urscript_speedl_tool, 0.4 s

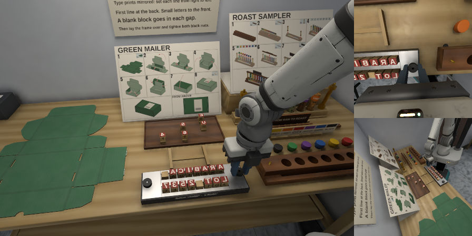R 174 468 332, 0 100 0, 99 0 14, 25. Base. Camera 521, -1 63 77, 100 1 0

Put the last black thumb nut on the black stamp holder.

speedl(in_tool([-0.001, 0.000, 0.011, 0.00, 0.01, 0.48]), a=5)
rq_move(255)
set_base([0.000, 0.000, 0.000])
